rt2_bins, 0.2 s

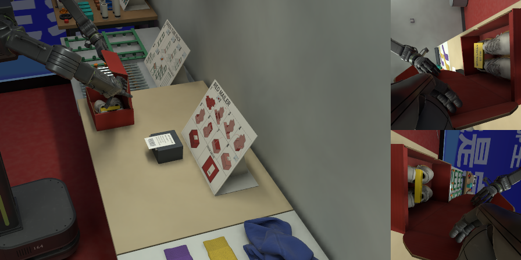R 506 -234 205, 75 18 -64, -22 98 2, 41, tips 14 3 104, 17 56 105, 3 57 105, -11 58 102, -23 62 92. L 539 52 205, 68 -35 -64, 45 89 -1, 37, tips 13 -6 104, 18 -56 105, 3 -56 106, -11 -64 102, -23 -60 92. Base. Camera 28 -1821 1241, 37 71 -60, 90 -44 4

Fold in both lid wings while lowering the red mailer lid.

0 124 139 128 127 129 113 178 128 128 128 128 126 128 128 126 128 128 131 128 128 128 128 122 119 129 129 130 144 156 128 128 128 128 130 128 128 131 128 128 128 128 128 124 128 128 128 128
